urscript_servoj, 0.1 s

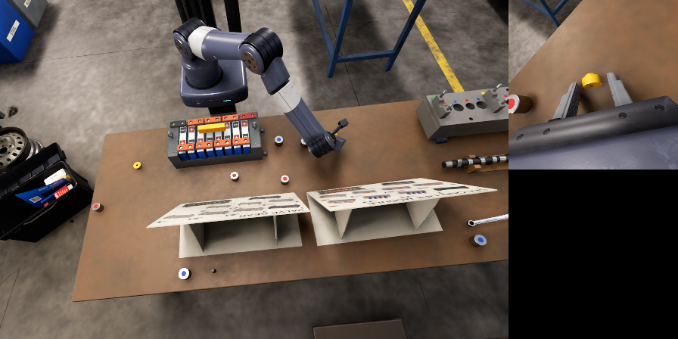R joints -42 75 52 48 70 -124, 376 499 868, -55 44 -71, 62 79 1, 46. Torso joints 578. Base. Camera 925 194 1756, -44 -2 -90, 8 99 -7
servoj([-0.7376, 1.3114, 0.9143, 0.8410, 1.2207, -2.1717])
rq_move(149)
set_torso([0.578])
set_base([0.000, 0.000, 0.0000])

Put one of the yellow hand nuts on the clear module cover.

servoj([-0.7377, 1.3123, 0.9121, 0.8401, 1.2223, -2.1694])
rq_move(242)
